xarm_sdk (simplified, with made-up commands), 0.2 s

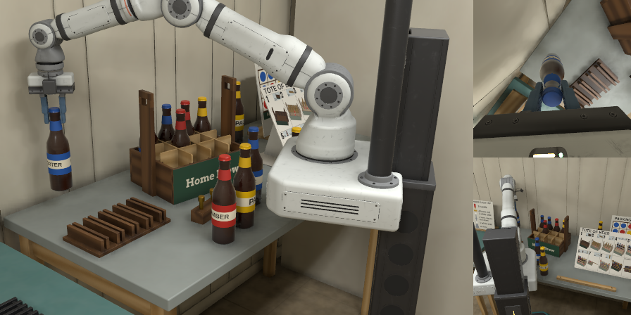R 776 55 265, 0 0 -100, -92 -38 1, 31. Base. Camera -62 1393 733, 23 -91 -35, -97 -25 2
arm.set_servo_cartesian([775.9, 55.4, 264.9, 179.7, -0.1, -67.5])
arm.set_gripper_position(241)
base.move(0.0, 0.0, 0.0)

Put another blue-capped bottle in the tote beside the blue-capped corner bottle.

arm.set_servo_cartesian([767.5, 47.1, 323.1, 179.9, 0.1, -72.8])
arm.set_gripper_position(0)
base.move(-0.2, 0.0, 0.0)
